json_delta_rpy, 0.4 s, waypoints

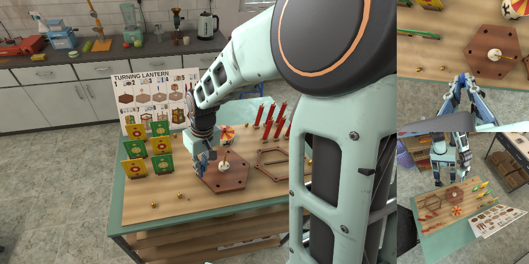R 373 240 162, 0 0 -100, 73 -68 0, 12. Base. Camera -1 155 721, 68 17 -71, 25 -97 0

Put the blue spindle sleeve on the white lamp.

{"arm": {"position": {"x": 97.9, "y": -65.2, "z": 54.4}, "rotation": {"roll": -0.3, "pitch": 0.1, "yaw": -5.9}, "grip": 0.05}}
